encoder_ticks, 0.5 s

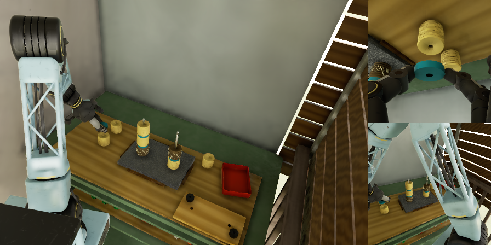R joints -17 24 6 121 -57 41 31, 652 88 137, 32 -42 -85, 79 61 0, 43, tips 0 -35 175, 30 99 175, 0 32 178, -30 94 176. Torso joints 465. Camera -344 -345 1062, 77 3 -64, 13 -98 12
1854,2322,2117,3424,1404,2518,2397,43,0,-35,175,30,99,175,0,32,178,-30,94,176,465

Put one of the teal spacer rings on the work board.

1843,2355,2101,3426,1370,2493,2438,28,0,-28,174,30,99,175,0,20,175,-30,94,176,465
